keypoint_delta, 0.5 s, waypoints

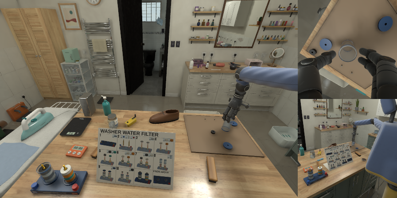R 617 653 815, 0 100 0, -84 0 -54, 67, tips 0 -46 177, 15 44 178, -15 45 179. Base. Camera 781, 0 51 86, 100 1 0

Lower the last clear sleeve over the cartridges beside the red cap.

R500528500503500503496500498t500500500i500500500m500500500 B500500500
